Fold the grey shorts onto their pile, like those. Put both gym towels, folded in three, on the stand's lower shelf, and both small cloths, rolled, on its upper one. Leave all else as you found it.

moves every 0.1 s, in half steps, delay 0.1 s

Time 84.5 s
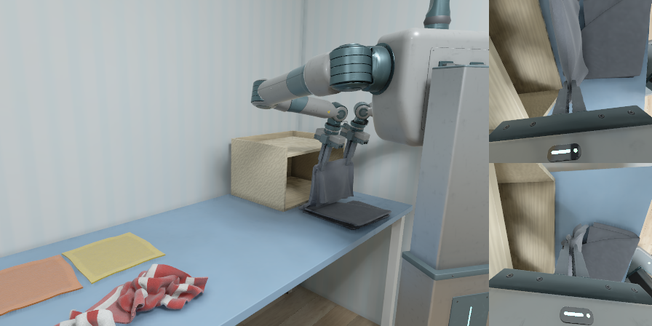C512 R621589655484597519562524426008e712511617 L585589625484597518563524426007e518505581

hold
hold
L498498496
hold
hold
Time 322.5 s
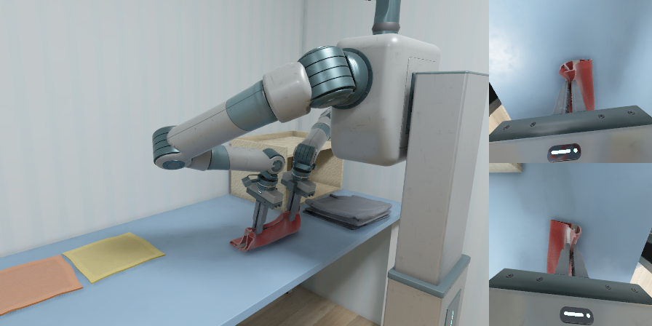C512 R543623562485597517564523427006e595533619 L510623533484597517435477572007e452540476

R472458529511496509500 L476458524510496510500
R479470519 L482468516
R490482510
L499494502502500501500
L501498498
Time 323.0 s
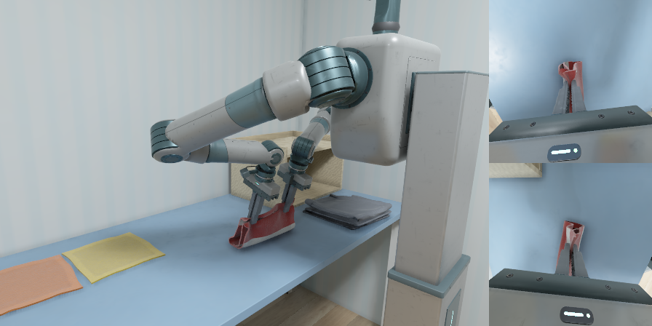C512 R538616566480596521565529430006e593527621 L506616536479596521435471570007e450536477

hold
hold
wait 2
R487480513506498505500 L488480511505498504500e495482506
R474462526508498509500 L477462523508496509500
R463446537511496512500 L467446532511496512500
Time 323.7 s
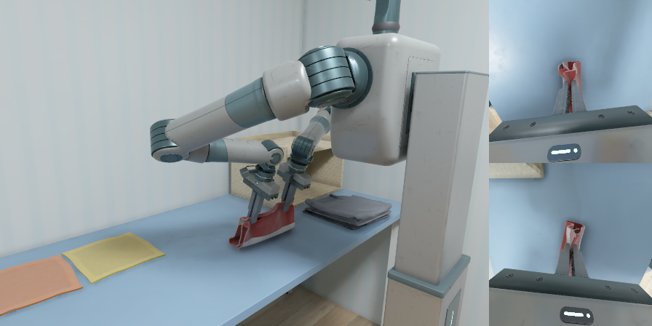C512 R537615567479595522565531430006e593526621 L505615537479595522435469569007e450535477

R460442540513496513500 L464442535513496513500
R459442542514496511500 L463442537513496513500
R458442543516496512500 L463442537513496513500
R457444545514498514500 L460444540514498514500
R455446546516498515500e498462509 L456446542516498515500
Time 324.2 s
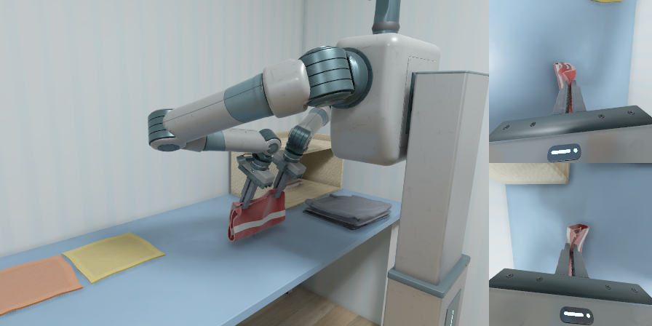C512 R528604576471591530564542435006e593519623 L497604545470591529436458565006e448528480

R455448546516500515500 L454448545516498515500
R453448547518500517500 L453450547516500515500
R451450548518500517500 L451450548518500517500e493468505
R451450548518500517500 L453450547518500517500e493466505
R451452548518500517500 L451450548518500517500
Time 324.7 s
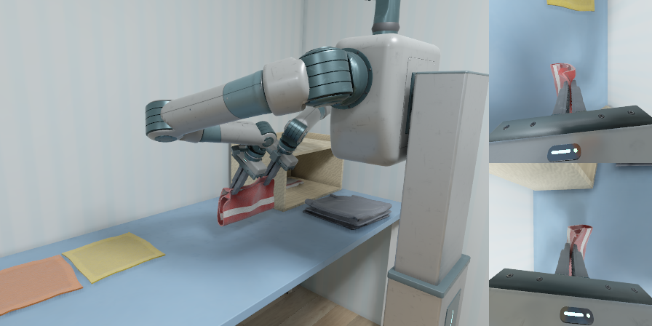C512 R518593586461583539559555441006e592512624 L487593555461583539441445559006e446522480

R455454546516500515500 L454452545516500515500
R468466533511500512500 L468466531511500512500
R483480518
L495492503
L500496500
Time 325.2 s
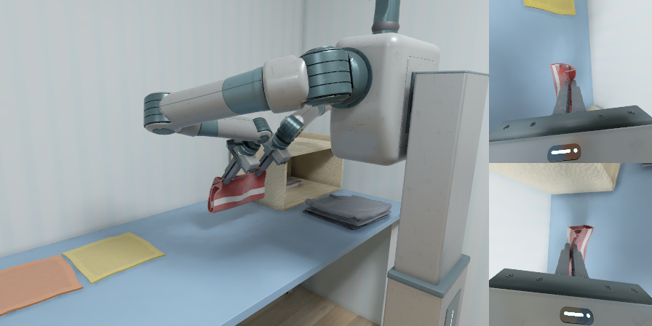C512 R511586593455577545554564445006e592508625 L480586562454577545446436554006e445517481

hold
R501498498502500501500
hold
hold
hold
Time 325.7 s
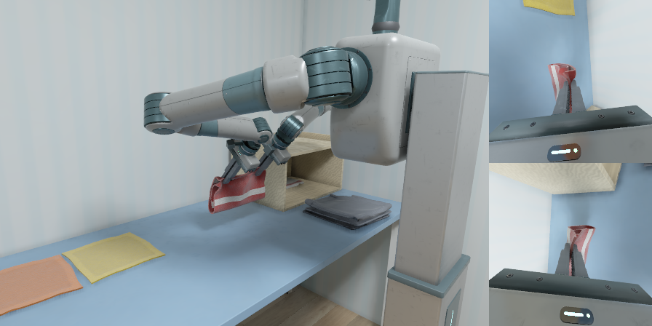C512 R511586593455577546554564445006e592508625 L480586562454576546446435554006e446517481

hold
hold
hold
hold
hold
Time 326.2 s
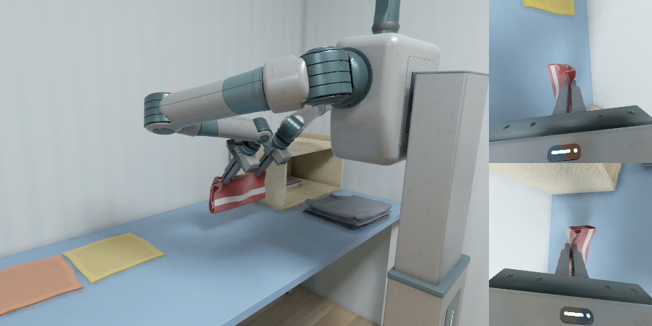C512 R511586593455577546554564445006e592508625 L480586562454576546446435554006e446517481

hold
hold
hold
hold
hold
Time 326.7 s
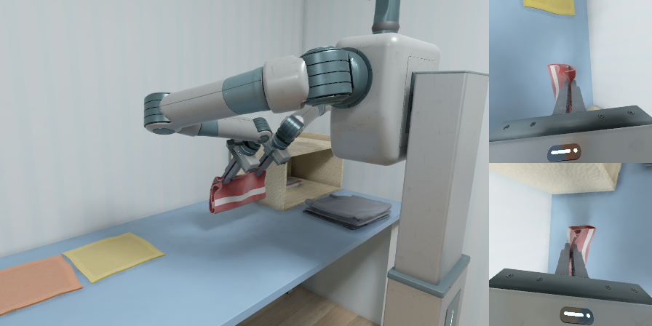C512 R511586593455577546554564445006e592508625 L480586562454576546446435554006e446517481

hold
hold
hold
hold
hold
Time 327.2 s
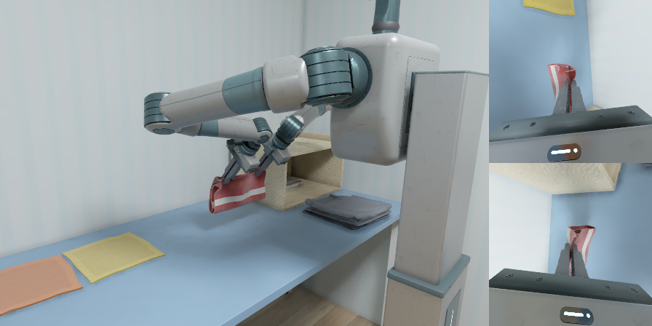C512 R511586593455577546554564445006e592508625 L480586562454576546446435554006e446517481

hold
R501496498
Re499496502 Le499500502
hold
Re499502502 L501496498e497504500
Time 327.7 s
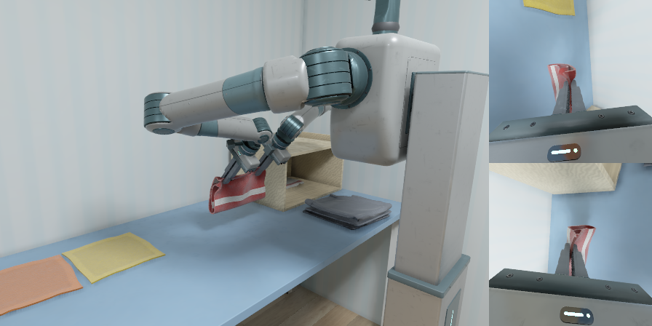C512 R511586593455577546554564445006e592508625 L480586562454576546446435554006e445517481

R501496498e500506503 Le497508500
Re502510504 Le496510502
Re502510504 Le496512502
R501496498e503512502 Le496512502
Re503512502 Le496514502
